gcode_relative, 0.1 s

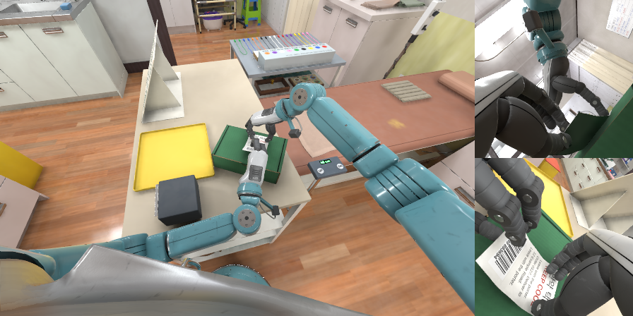R 580 25 92, 8 -1 -100, 20 98 1, 40, tips 15 20 124, 21 74 125, 4 75 125. L 495 33 117, 86 22 -47, -50 11 -86, 17, tips 15 -31 124, 21 -63 125, 5 -63 125. Base. Head 12 54. Camera 146 15 554, 57 12 -81, 21 -98 0

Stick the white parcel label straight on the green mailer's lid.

T1 G91 G1 X0.0 Y0.0 Z0.0 A0.0 B0.0 C0.0 S41.5
T2 G91 G1 X-4.6 Y1.1 Z-0.3 A-1.0 B-0.3 C0.0 S16.5
